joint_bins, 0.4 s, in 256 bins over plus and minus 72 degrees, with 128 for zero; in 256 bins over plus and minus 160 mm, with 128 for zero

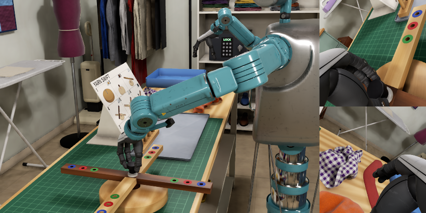R joints 57 50 -22 116 47 -107 42, 505 -335 276, 0 0 -100, 98 -20 0, 96, tips 15 -12 123, 21 106 124, 4 106 125. L joints 62 97 -80 78 135 -47 -65, 369 602 111, -3 -1 -100, -91 42 3, 28, tips 18 -26 124, 24 -70 125, 7 -69 124. Torso joints 321. Base. Camera -202 1489 624, 45 -84 -30, -89 -46 -3

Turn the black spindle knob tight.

128 128 128 128 128 128 128 255 128 128 128 128 128 128 128 128 128 145 95 128 74 116 60 58 36 128 128 128 128 128 128 128 128 128 129 128 128 128
